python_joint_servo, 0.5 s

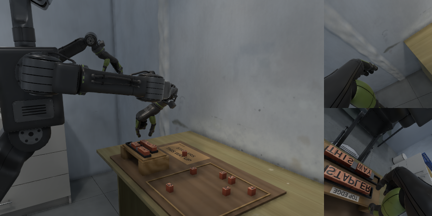R joints 80 5 -93 54 123 -92 -124, 457 23 117, 1 18 -98, -97 22 3, 20, tips 15 22 125, 15 71 126, 7 43 74, -10 40 66, -22 39 59. L joints 84 79 -56 106 77 -85 30, 462 420 354, -1 0 -100, -100 -9 1, 96, tips 15 12 123, 21 -106 124, 4 -106 125, -13 -107 122, -28 -104 102. Torso joints 407. Base. Camera -33 -952 462, 50 84 -20, 86 -52 -1
right.servo_j([1.398, 0.089, -1.629, 0.934, 2.138, -1.610, -2.160])
right.gripper.move(0.020)
right.move_thumb(0.015, 0.022, 0.125)
right.move_index(0.015, 0.071, 0.126)
right.move_middle(0.007, 0.043, 0.074)
right.move_ring(-0.010, 0.040, 0.066)
right.move_little(-0.022, 0.039, 0.059)
left.servo_j([1.461, 1.383, -0.979, 1.854, 1.352, -1.490, 0.518])
left.gripper.move(0.096)
left.move_thumb(0.015, 0.012, 0.123)
left.move_index(0.021, -0.106, 0.124)
left.move_middle(0.004, -0.106, 0.125)
left.move_ring(-0.013, -0.107, 0.122)
left.move_little(-0.028, -0.104, 0.102)
torso.move(0.407)
base.move(0.000, 0.000, 0.000)

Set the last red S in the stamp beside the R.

right.servo_j([1.355, 0.110, -1.627, 0.906, 2.160, -1.198, -1.724])
right.move_middle(0.007, 0.043, 0.073)
right.move_little(-0.021, 0.039, 0.059)
